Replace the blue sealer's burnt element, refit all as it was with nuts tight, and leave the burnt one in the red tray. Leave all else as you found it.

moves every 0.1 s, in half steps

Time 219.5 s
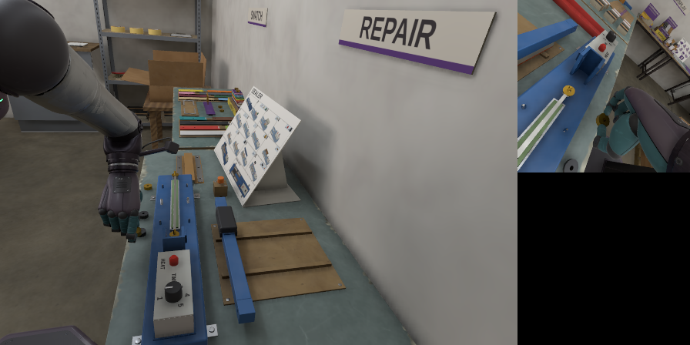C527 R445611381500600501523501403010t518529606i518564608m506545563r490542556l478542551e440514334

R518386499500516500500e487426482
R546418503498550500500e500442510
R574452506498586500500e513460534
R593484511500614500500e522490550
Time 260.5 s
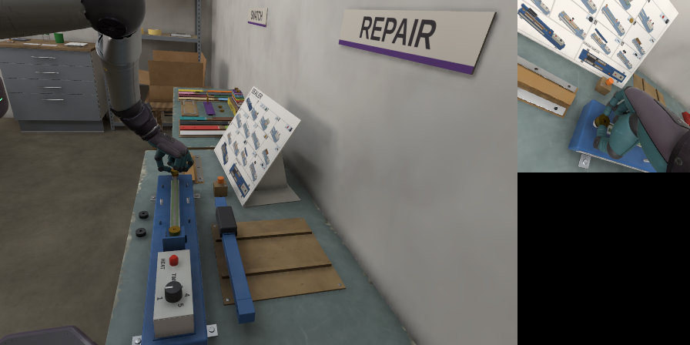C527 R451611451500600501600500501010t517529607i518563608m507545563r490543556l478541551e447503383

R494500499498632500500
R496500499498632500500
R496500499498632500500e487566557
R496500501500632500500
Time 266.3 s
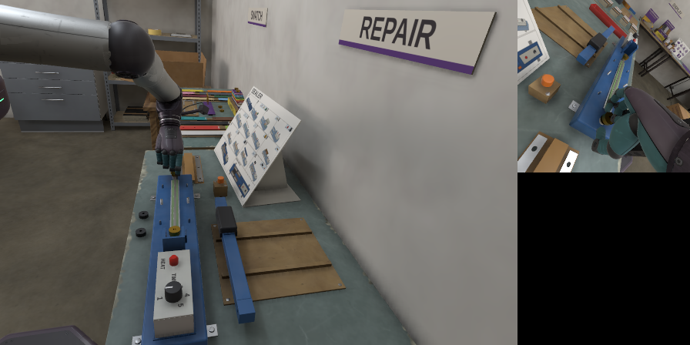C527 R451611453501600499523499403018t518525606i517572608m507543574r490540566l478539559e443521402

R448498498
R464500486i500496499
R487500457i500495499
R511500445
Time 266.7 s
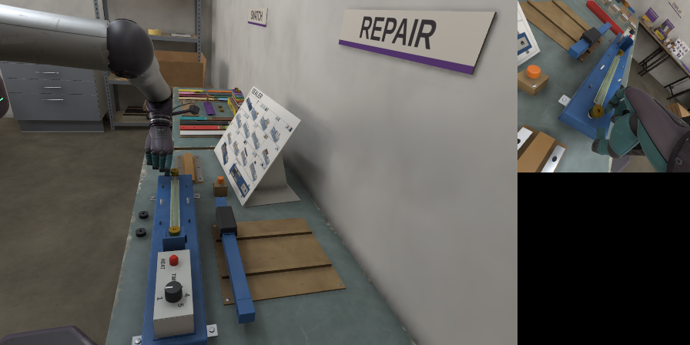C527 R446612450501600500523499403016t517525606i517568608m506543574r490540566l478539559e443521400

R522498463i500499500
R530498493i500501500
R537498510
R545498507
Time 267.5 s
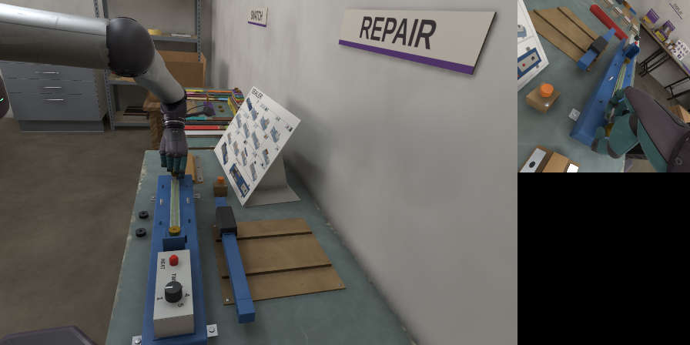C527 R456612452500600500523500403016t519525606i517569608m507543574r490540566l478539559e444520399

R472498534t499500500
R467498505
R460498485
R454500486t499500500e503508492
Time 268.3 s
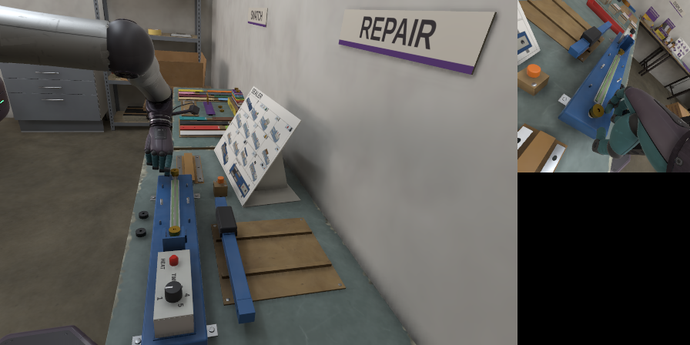C527 R446612450500600500523500403016t517525606i517568608m507543574r490540566l478539559e444521400

R524498461i500499500
R530498493i500501500
R537498512
R545498509t503500500
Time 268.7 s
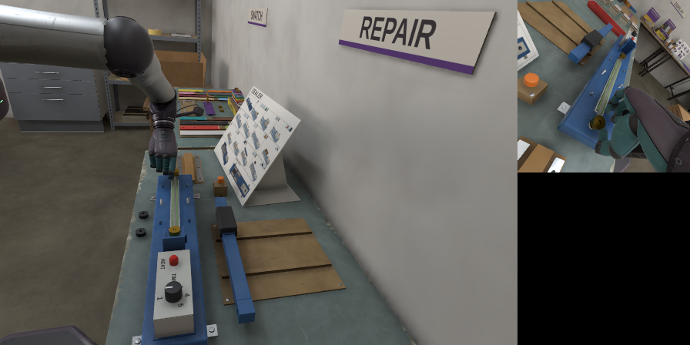C527 R450612449500600500524500403017t512524607i517569608m507543574r490540566l478539559e445520397

R551498498t506500500
R538500506
R513498534t503503498
R486498550
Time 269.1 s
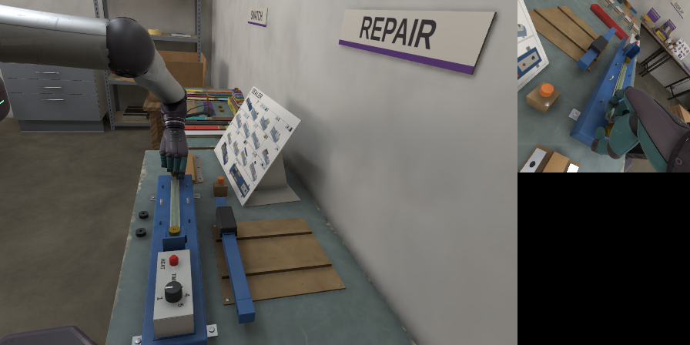C527 R456612452500600500523500403016t519525606i517569608m507543574r490540566l478539559e444520399

R472498534t499500500
R467500505
R462498486e504508490
R465500480t499500500e504506486
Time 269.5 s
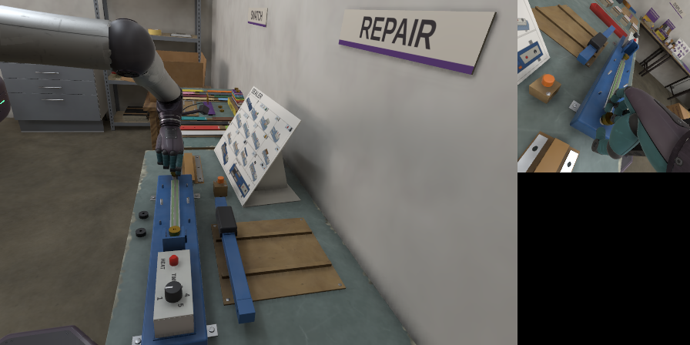C527 R451612453500600500523500403018t518525607i517572608m507543574r490540566l478539559e443520402

R479500480
R501500482
Ri500496499
R506498491i500498500
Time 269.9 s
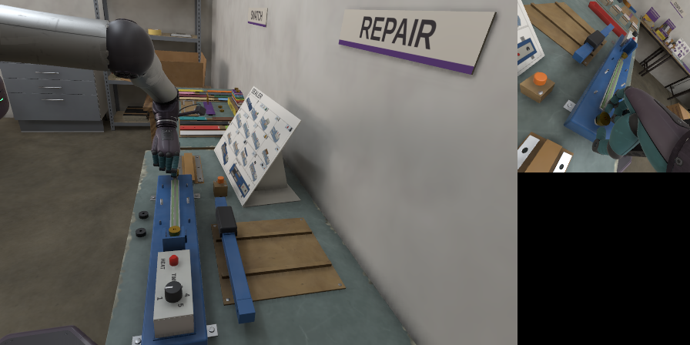C527 R450612451500600500523500403016t517525606i517568607m507543574r490540566l478539559e444521399

hold
Ri500501500
hold
R500498500
R505498509
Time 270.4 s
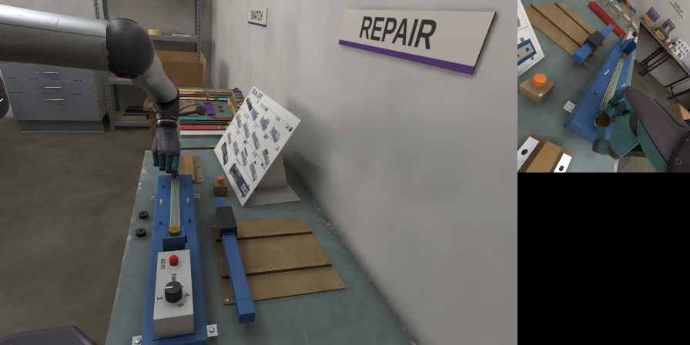C527 R451612451500600500523500403016t517525606i517569607m507543574r490540566l478539559e444520399

R506498515
R492498511
R475498502
R462498500
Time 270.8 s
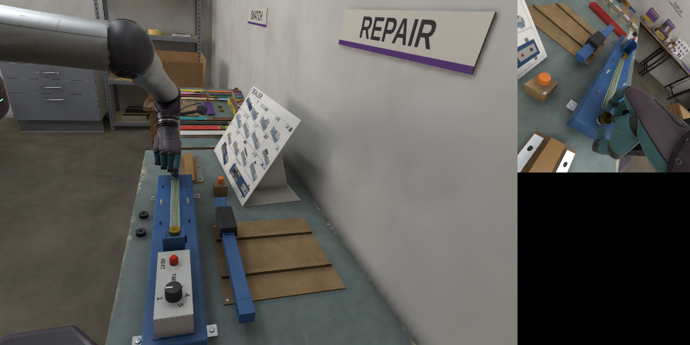C527 R450612453500600500523500403017t517525606i517571608m507543574r490540566l478539559e443521401

R460498498
R476498474i500497500
R499498445i500497500
R518498450i500499500
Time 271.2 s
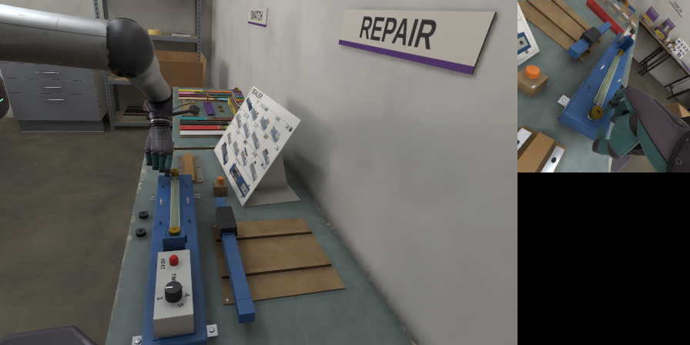C527 R446612450500600500523500403016t517525606i517569608m507543574r490540566l478539559e444520398

R526498478
R532498505i500501500
R541500511
R548500504t505500500
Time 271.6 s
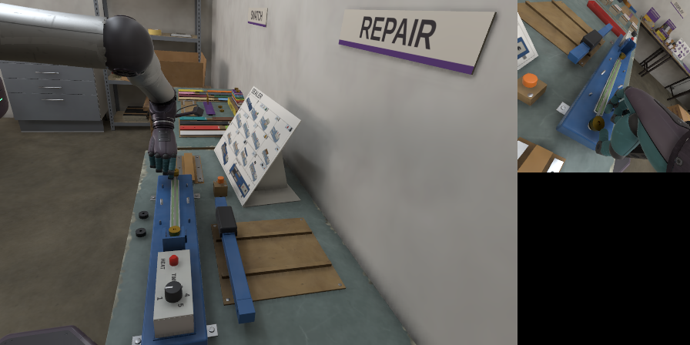C527 R449612448500600500524500403016t512525606i517569608m507543574r490540566l478539559e445519397

R549500498t508500500
R530500517t508502499e493510519
R503498543t504503498e484520546
R479498545t500501499
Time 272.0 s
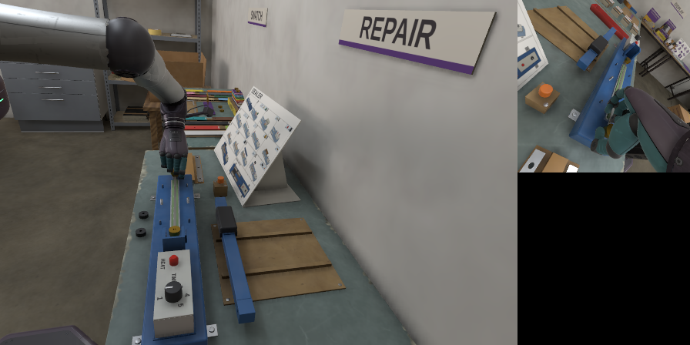C527 R456612451500600500523500403017t520525607i517569608m507543574r490540566l478539559e444520399

R469500519t498500500
R465498492t497500500
R460498483
R451498492
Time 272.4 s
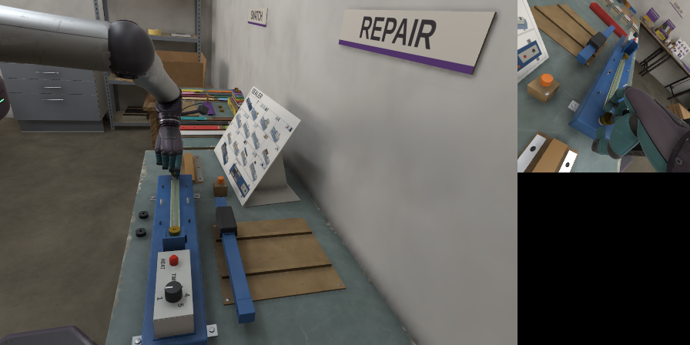C527 R451612453500600500523500403017t517525606i517571608m507543574r490540566l478539559e443521401

R454498495i500497499
R474498472
R499500445
R518500450
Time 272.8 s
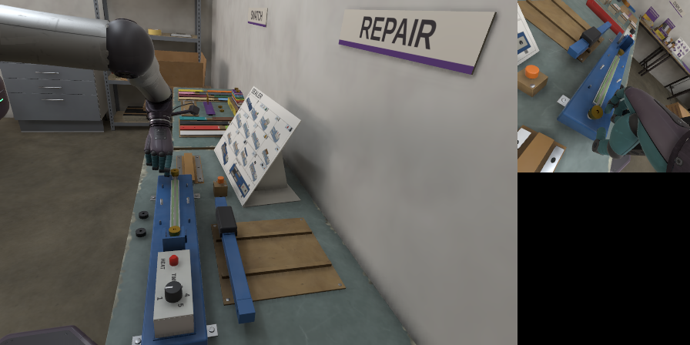C527 R446612450500600500523500403016t517525606i517569608m507543574r490540566l478539559e444520398

R528498478
R534498505i500501500
R542498513
R548498506t505500500
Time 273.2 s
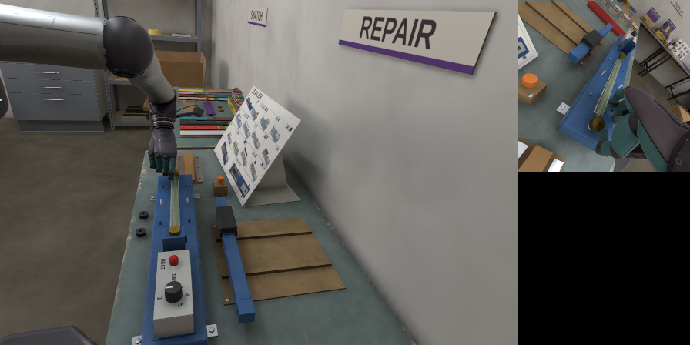C527 R449612448500600500524500403016t511525606i517569608m507543574r490540566l478539559e445520397

R549500500t508501500
R530500517t508502499
R503498543t504504498
R479498543t500501499
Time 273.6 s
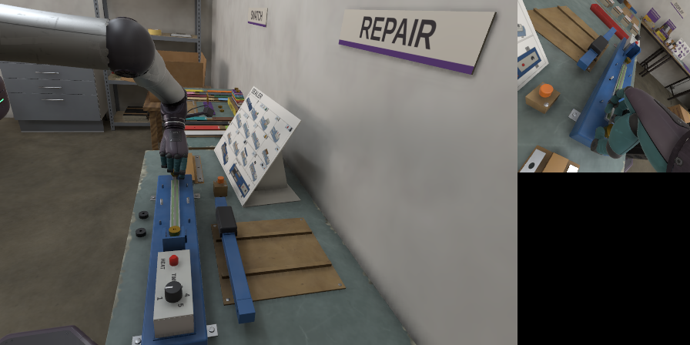C527 R456612451500600500523500403017t520525606i517569608m507543574r490540566l478539559e444520399

R469498519t498500500
R463500492e502506490
R458498485t498500500
R451500492t499500500i499499500
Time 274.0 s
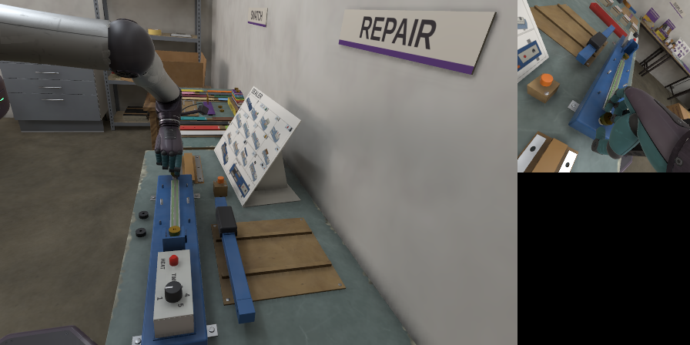C527 R451612453500600500523500403017t518525606i517571608m507543574r490540566l478539559e443521401

R456498495i499497500
R476498472
R501498445
R518498450
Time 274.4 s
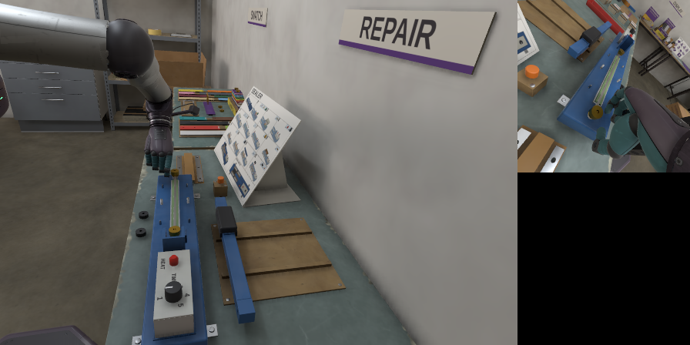C527 R446612450500600500523500403016t517525606i517569608m507543574r490540566l478539559e444520398

R528498478
R534498505
R541500511
R548500504t505501500
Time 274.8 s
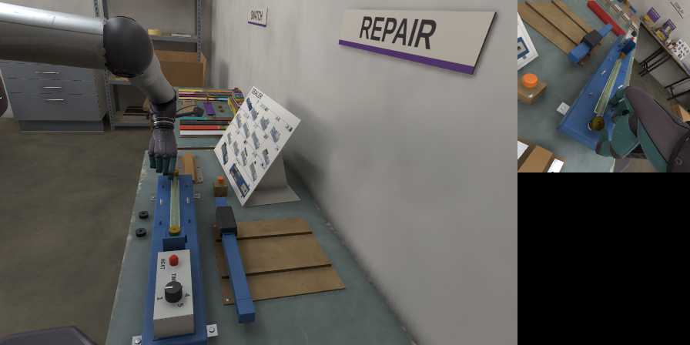C527 R450612448500600500524501403017t511524606i517569608m507543574r490540566l478539559e445520397

R549500500t508502500i500501500
R529500519t507503499
R503498543t504504498
R479498545t500501499
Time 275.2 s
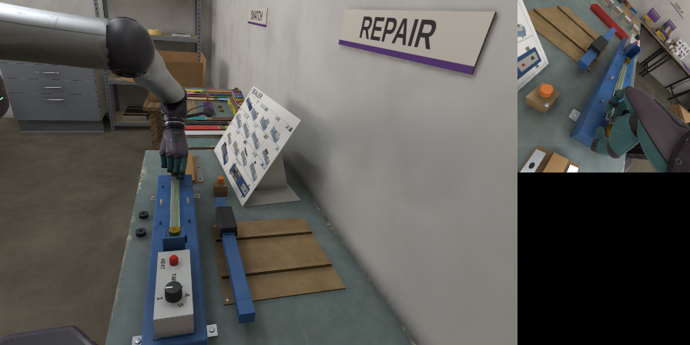C527 R456612451500600500523500403016t519525606i517569608m507543574r490540566l478539559e444520399

R469500519t498500500
R463500492e503508494
R462498482
R473498479
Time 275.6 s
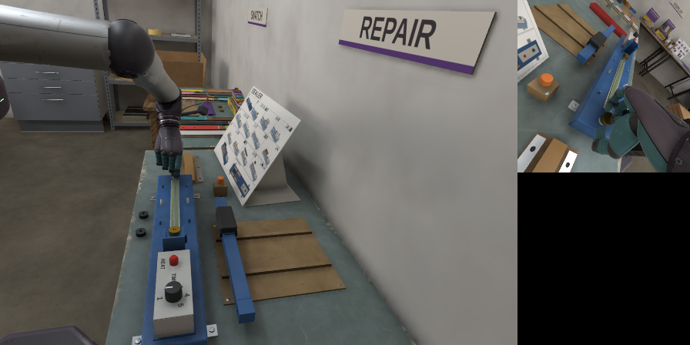C527 R451612453500600500523500403017t518525606i517571608m507543574r490540566l478539559e443521401

R495496479500494500500i500497499
R509498483500458500500
R510500487500416500500
R505498493500384500500
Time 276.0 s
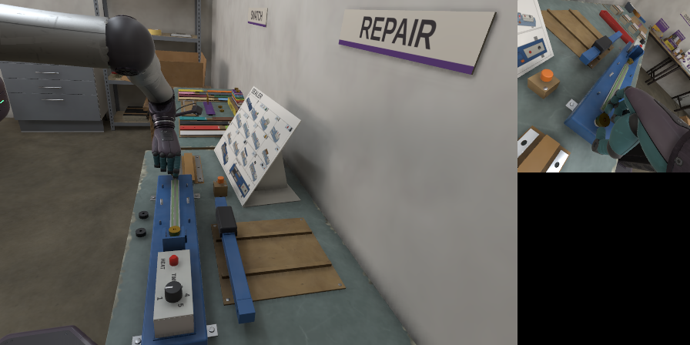C527 R451612451500600500541500409016t517525606i517568608m507543574r490540566l478539559e444518398

R501498494500372500500i500501500e510440465
R501498496500370500500
R501498496500370500500e509440445
R501498496500368498500
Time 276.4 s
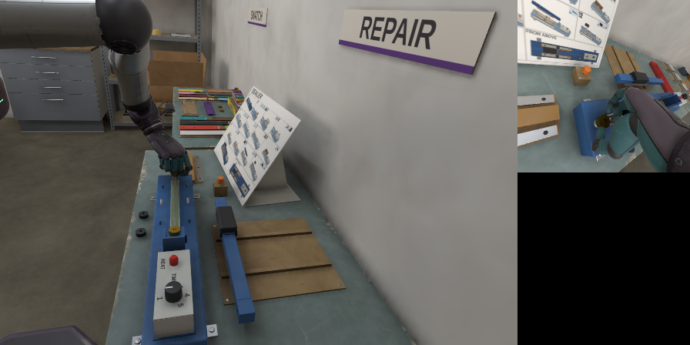C527 R451612450500600500592500461016t517525606i517569608m507543574r490540566l478539559e446507391

R498498498500368498500e506440428
R498498498500368500500
R498498500500370500500e499446421
R500498498500370500500
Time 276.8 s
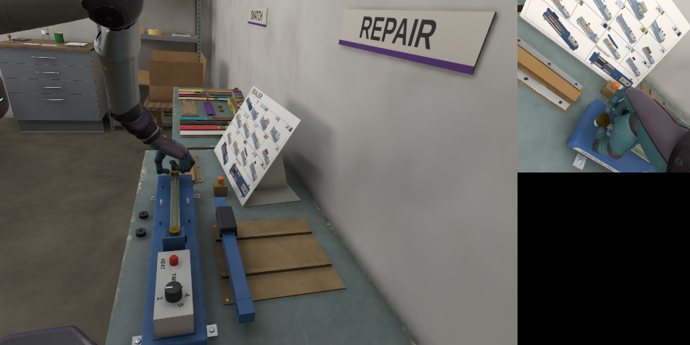C527 R452612450500600500593500536016t517525606i517569608m507543574r490540566l478539559e447497380

R500498498502368500500
R500498500502368500500
R502498500502368500500
R502498500500370500500
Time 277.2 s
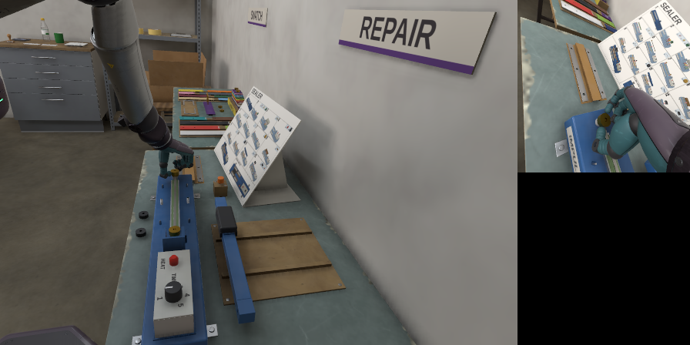C527 R451612451501600500543500590016t517525606i517569608m507543574r490540566l478539559e445490371

R502498498500376500500
R503498496500412502500e504512501
R503498496500452502500
hold
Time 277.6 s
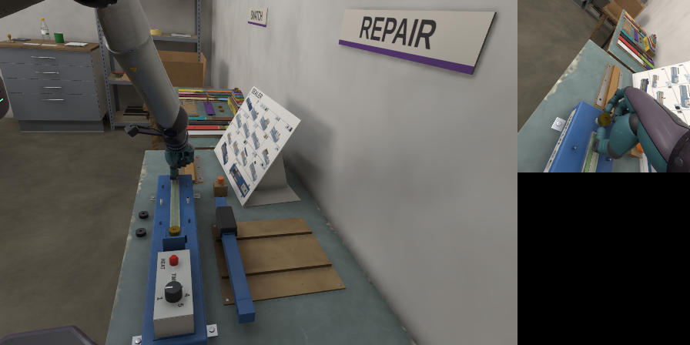C527 R452612450501600500487500599016t517525606i517569608m507543574r490540566l478539559e446491370

hold
hold
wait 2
R500500502
hold
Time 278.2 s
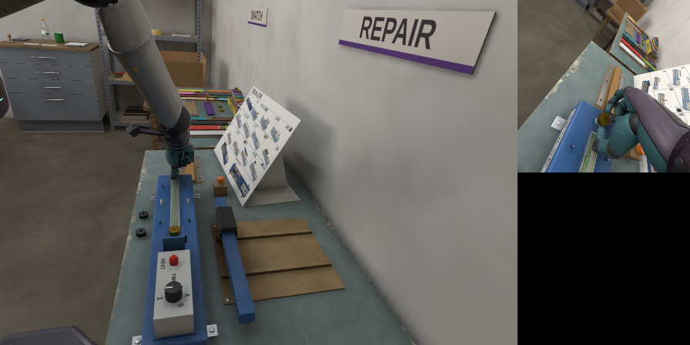C527 R452612451500600500486500599016t517525606i517569608m507543574r490540566l478539559e446491370

hold
R498498500
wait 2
Rt500505500i500495500
hold
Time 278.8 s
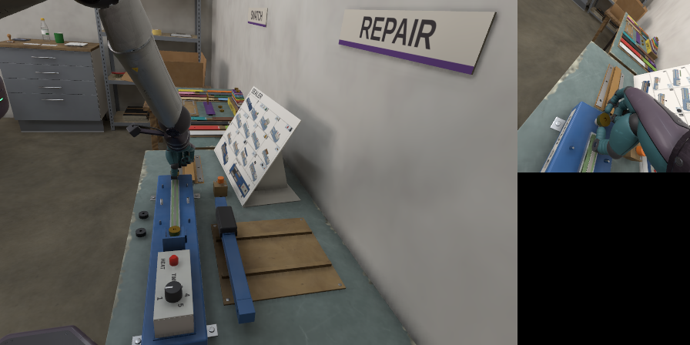C527 R452612451500600500486500599015t517526607i517569608m507543574r490540566l478539559e446491371

Ri500495500
Rt500498500i500499500
Rt500501498i501497498m500500499
Rt500505497i501494497m500500497r500500497l501500497
Rt500507497i501492496
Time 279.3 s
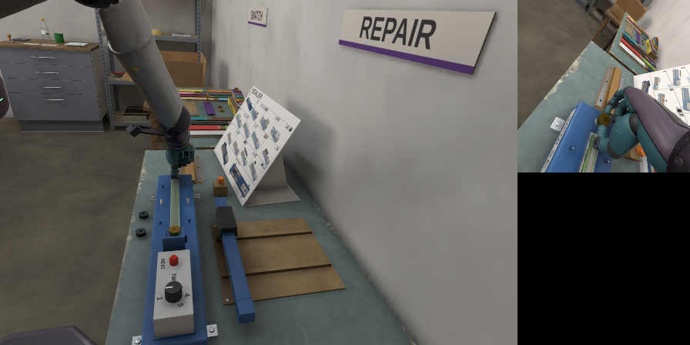C527 R452612451500600500486500599011t517528606i518565607m507543573r490540565l479539559e446491371

Rm500500497r500500497
R498498500500524500500t501507498i502491497m500500497r500500497l500500498
R498498500502566500500m500500497r500500497l500500498
R498498500502606500500t501508498m500500497l500501498
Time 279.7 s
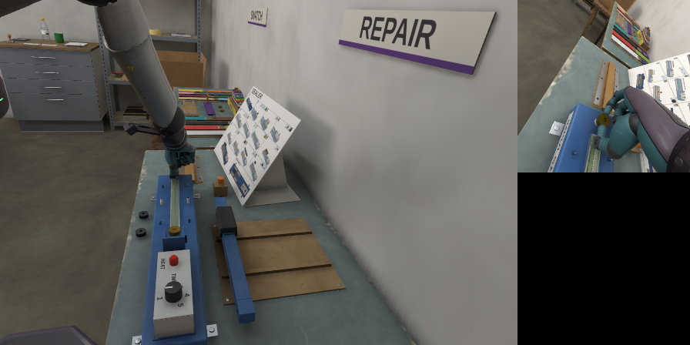C527 R452612451500600500506500600010t517529606i518564608m507543568r491540560l479540555e445491370

R498498500502628500500t501508497m500500497r500500497l501501498
R496498497500636500500e503514529
R496500497500638500500m500500497r500501498l500501498
R496500499498638500500e508542562
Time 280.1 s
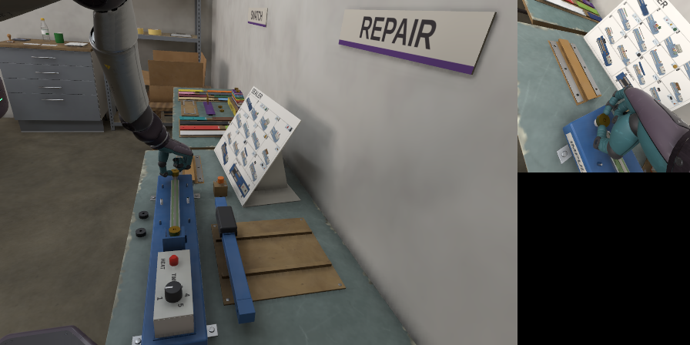C527 R452612451500600501567500575010t517529607i519564608m507543566r491540558l479541553e446492373

R496500499498638500500
R496500499498638500500m500501498r499501499l500501498
R496500499498638500500e498560585
R496500499498638500500
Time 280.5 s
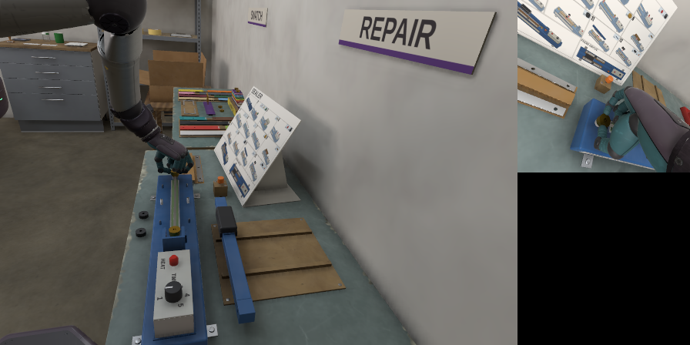C527 R451612451500600501600500496010t516529607i519563607m507544563r490541557l478542551e446501385

R496498499498638500500t503508496m500501500r500501499e492572572
R494498499498638500500
R494498501498638500500
R494498501500638500500e487570542
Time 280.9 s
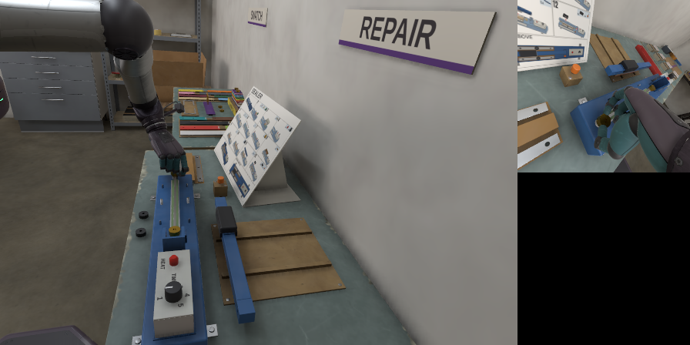C527 R451612451500600500567500426010t516530606i519563608m507545563r490542556l478542551e445512396

R496498501500638500500
R496500501500638502500
R496500501500638502500e490542523
R496500501500638502500
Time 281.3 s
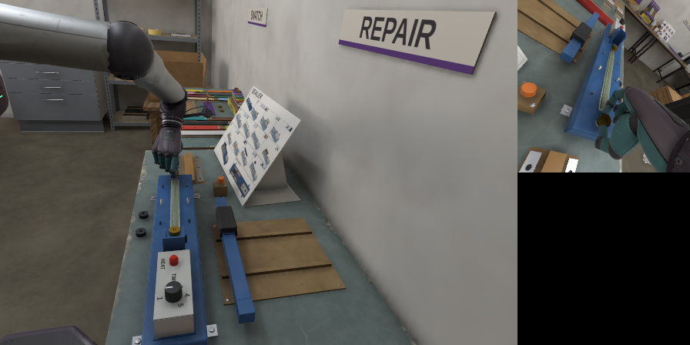C527 R451612451500600500494500400010t515530606i519565608m507545563r490542556l478542551e443521401

R496500501500638500500
R500498500500614500500t505507497i500491496r500501499
R502498498502572500500
R498498500
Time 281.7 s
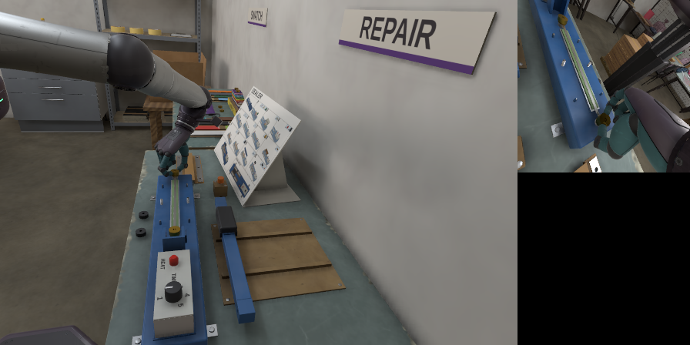C527 R451612452500600500439500420010t517530606i518564608m507545563r490543556l478542550e443526399

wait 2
R498498498500500500500
Rt502505498i501494497
Rt500502499i500498499
Rt500499500i500501500
Rt500496500i500503500
